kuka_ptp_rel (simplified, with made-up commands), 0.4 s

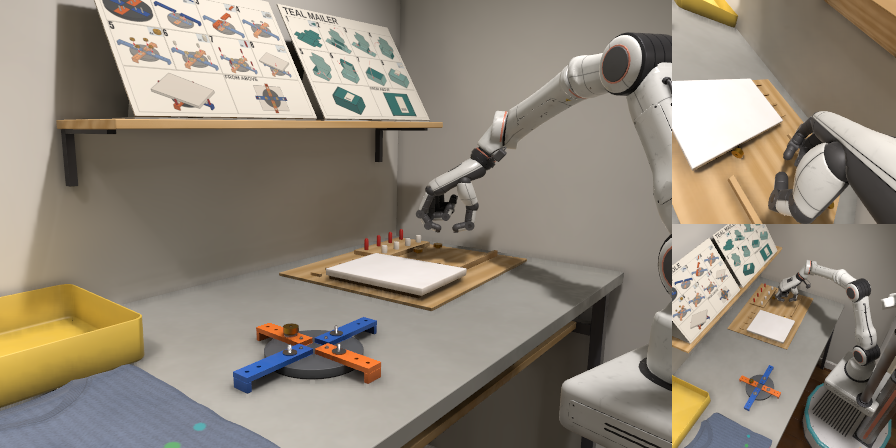R joints 20 24 87 21 65 -96, 692 -97 91, 0 -1 -100, 77 64 -1, 12, tips 25 43 154, 25 91 155, 9 62 104, -14 57 93, -30 56 84. Torso joints 368. Base. Camera -263 913 358, 81 -56 -18, -57 -82 0

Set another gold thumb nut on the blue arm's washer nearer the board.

PTP_REL {A1 -6.62, A2 -9.47, A3 18.33, A4 4.82, A5 -24.89, A6 27.07}
GRIP(10.1)
SET_thumb({thumb_x 0.0, thumb_y -0.5, thumb_z 0.7})
SET_index({index_x -0.4, index_y 0.3, index_z 0.7})
SET_middle({middle_x 0.1, middle_y -0.6, middle_z 1.2})
SET_ring({ring_x -0.4, ring_y -0.1, ring_z 1.2})
SET_little({little_x 0.0, little_y 0.2, little_z 0.5})
